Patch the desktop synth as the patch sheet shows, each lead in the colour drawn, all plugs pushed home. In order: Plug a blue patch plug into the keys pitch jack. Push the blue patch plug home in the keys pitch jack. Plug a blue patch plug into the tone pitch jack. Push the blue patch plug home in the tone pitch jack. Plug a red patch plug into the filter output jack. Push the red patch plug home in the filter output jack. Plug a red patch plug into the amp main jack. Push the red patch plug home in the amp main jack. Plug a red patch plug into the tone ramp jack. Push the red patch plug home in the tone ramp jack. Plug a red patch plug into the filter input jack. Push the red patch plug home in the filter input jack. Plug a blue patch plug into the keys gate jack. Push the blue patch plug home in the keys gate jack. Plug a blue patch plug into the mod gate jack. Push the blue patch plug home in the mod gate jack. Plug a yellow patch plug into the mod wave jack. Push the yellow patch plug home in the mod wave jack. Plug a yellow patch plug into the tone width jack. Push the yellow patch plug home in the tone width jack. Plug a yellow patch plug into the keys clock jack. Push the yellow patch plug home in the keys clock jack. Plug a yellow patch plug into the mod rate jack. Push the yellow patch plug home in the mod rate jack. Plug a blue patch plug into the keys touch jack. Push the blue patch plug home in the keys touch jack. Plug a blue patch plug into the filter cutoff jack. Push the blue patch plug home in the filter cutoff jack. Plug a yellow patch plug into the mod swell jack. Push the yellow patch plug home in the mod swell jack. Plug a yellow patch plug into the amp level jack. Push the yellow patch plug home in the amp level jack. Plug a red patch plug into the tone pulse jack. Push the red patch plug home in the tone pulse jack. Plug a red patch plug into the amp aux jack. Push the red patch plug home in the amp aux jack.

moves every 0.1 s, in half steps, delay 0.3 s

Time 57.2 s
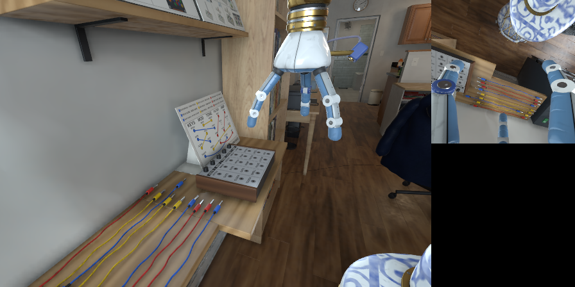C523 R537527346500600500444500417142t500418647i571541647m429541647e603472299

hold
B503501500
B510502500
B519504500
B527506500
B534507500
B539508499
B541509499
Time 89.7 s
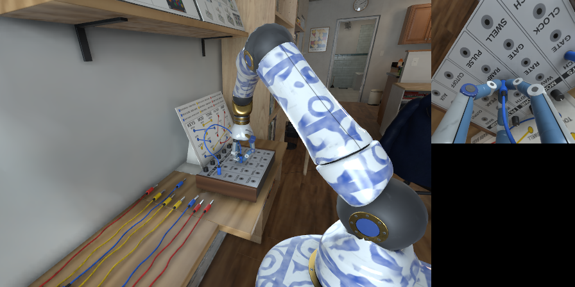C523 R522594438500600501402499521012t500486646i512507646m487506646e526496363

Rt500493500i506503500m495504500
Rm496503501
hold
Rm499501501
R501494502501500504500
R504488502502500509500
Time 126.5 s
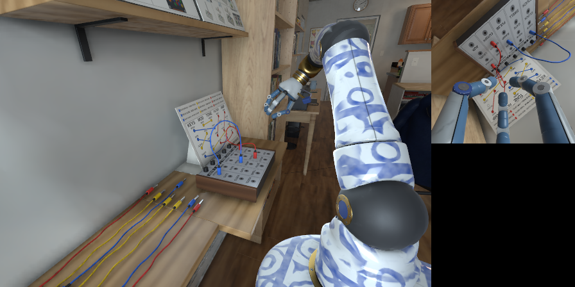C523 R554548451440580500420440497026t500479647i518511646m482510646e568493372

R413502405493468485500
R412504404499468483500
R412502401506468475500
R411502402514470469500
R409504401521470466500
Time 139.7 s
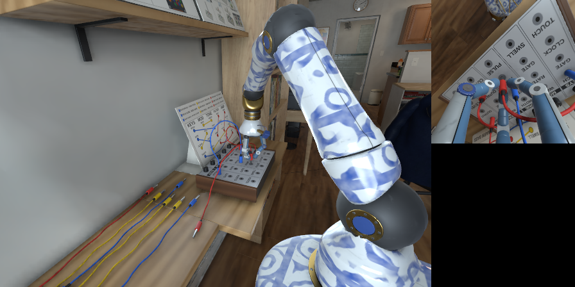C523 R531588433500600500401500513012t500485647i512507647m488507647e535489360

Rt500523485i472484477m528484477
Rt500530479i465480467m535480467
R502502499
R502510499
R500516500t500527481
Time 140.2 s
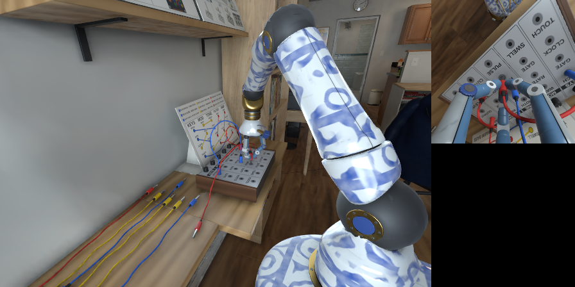C523 R531588433500600500401500513007t500488645i510506645m490506645e535489360

R500520500
R500526500
R502526499
R500530497
R500530500
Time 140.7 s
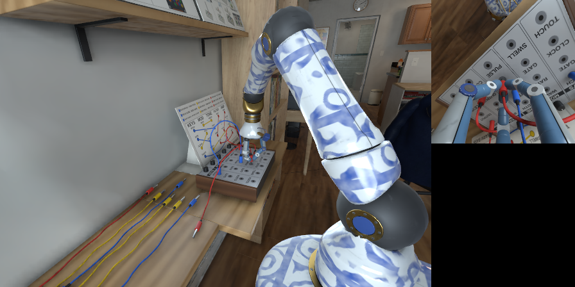C523 R532591433500600500401500513006t500489645i510506645m490506645e534490361

R500522500
hold
hold
hold
R500508500
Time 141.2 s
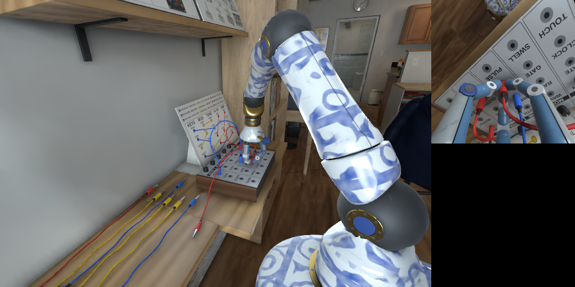C523 R532594433500600501401500513006t500489645i510506645m490506645e534491362

R500500500500500500500t500521487i473484479m527484479
R500498500t500508496i490494494m510494494
Rt500499500i499500500m501500500
Ri501501500m500501500
Rt500499499m499501499
Rt500499499i501501499m499501499
Rt500497499i502501499m498501499
Rt500497500m498501500
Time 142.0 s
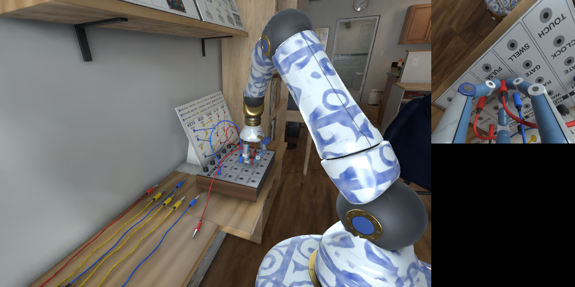C523 R532594433500600501401500513012t500486645i512507645m488508645e534490362

Rt500499500i502501500
Rt500498501i503502501m497501501
Rt500497501i504502501m496502501
R502494499500500503500t500496501i504502501
R504490499502500509500t500497501m497501501
R507484499502500519500
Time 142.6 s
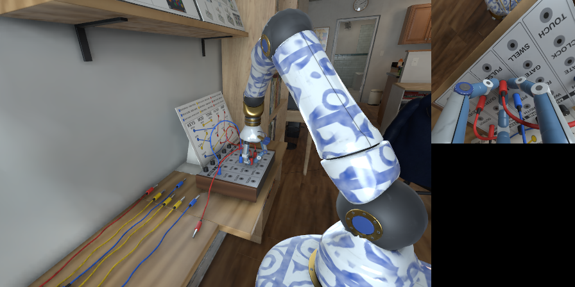C523 R532594433500600501401500513020t500482645i516509645m485509646e534490362

R509478498503500530500t500499501
R512474499505500542500i500500501
R512472499505500549500
R516472500506500553500
R520470500506500553500e557498508
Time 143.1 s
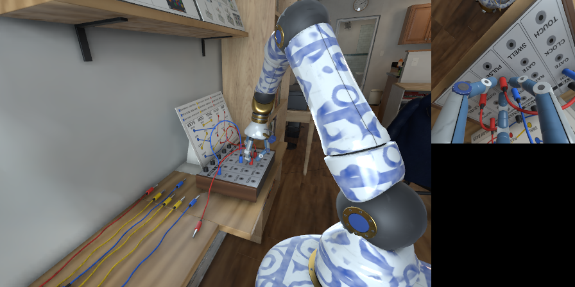C523 R533589433474596503404474512026t500479647i518510646m482510646e544486361

R528458496505500545500
R536442494504498535500
R544422488503498523500
R548408483499500511500
R543398477492504503500
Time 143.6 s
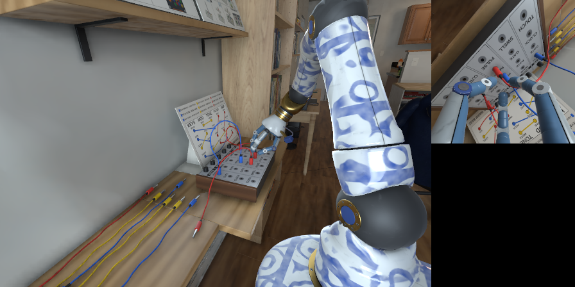C523 R538578432440580507421440510026t500479647i518510647m482510646e559484360

R537392473483506498500
R521402466468512492500
R501420459453520489500
R471446449445526485500
R446470441438530480500
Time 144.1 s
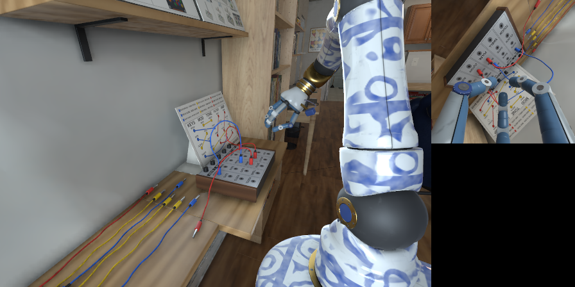C523 R548551425439579502423440522026t500479647i518510647m482510646e562478349

R424488430435532475500
R411502425435534472500
R405508424438534467500
R405512424439532464500
R409526432440532463500
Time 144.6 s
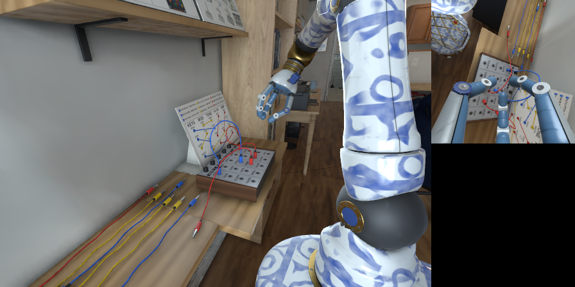C523 R533544408452583473429481568026t500479647i518510647m482510646e557477345

R414542443444532460500
R416562451449532458500
R421576461457532458500
R426586464465534462500
R428590467474536464500
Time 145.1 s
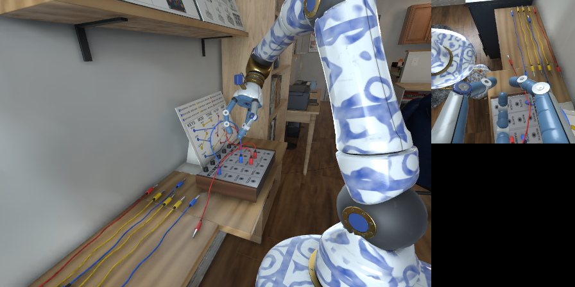C523 R510553389468576443458543580026t500479647i518510647m482510646e545480349

R433594469480536465500
R439596471484536467500
R453596479489534470500e448532515
R469590486491530476500e454534516
R485582494494522482500
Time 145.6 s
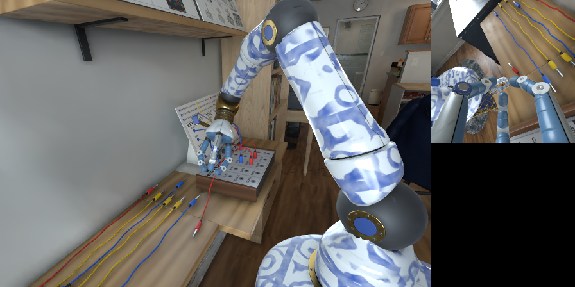C523 R490580379474570433509570571026t500479647i518510647m482510646e530489357

R497566500497514490500
R500544500
R500524500502502499500
R500510500
hold
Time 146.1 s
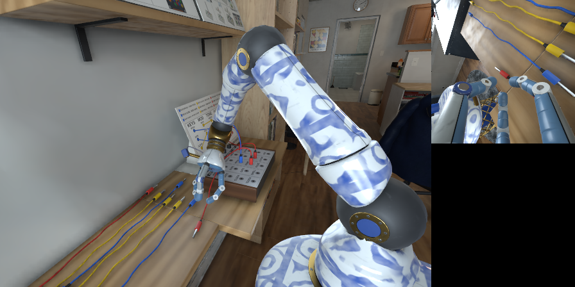C523 R487597378473570434527571565026t500479647i518510647m482510646e522497362

R500500500
hold
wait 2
R497506487500494500500
R492512473500490500500
R489518463500488500500
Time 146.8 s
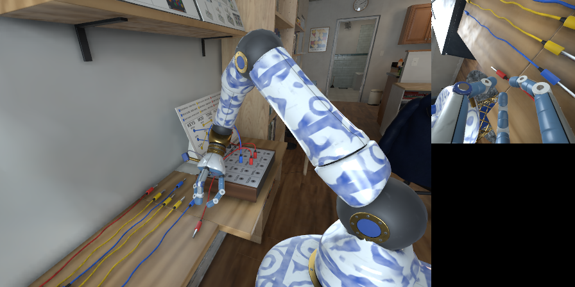C523 R487599378473571435527571565026t500479647i518510647m482510646e521498362

R488520459500486500500
R489522463500486500500
R490522475502490499500
R495522487
R498522494500498500500
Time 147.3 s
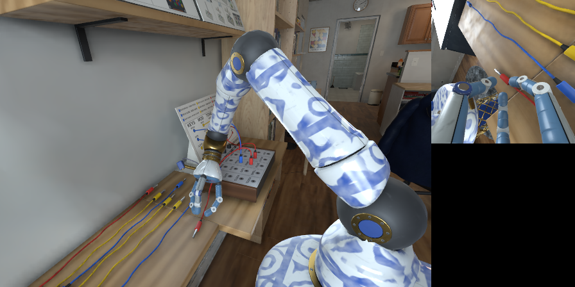C523 R484603369480570432520571567026t500479647i518510647m482510646e518499360

R500520500
R500516503
R500510500i501502500
Rt500503500i497502501m502503501
Rt500509500i496502501m507501501
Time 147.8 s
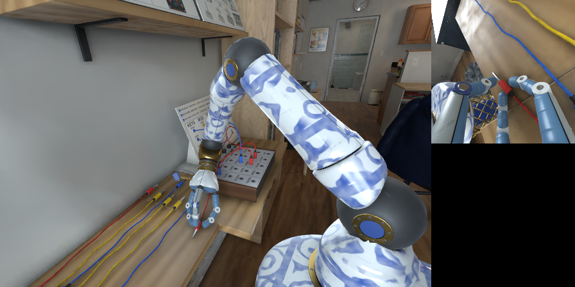C523 R484608367483571431518571568024t500479647i518508646m482508646e515502362

Rt500505500i496502501m508500501
Rt500505500i495501501m504502501
Rt500504500i495501501m502503501
Rt500503499i497502499m503502499
Rt500503498i496502498m505501498
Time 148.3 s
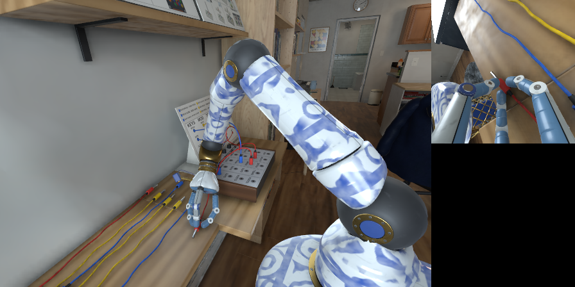C523 R484609367483571432518571568013t500485647i515504646m487504646e515502362

R500502497
R500498500m504501499
R500498500
R500496500t500501500
R500486500
R500472500t500501500
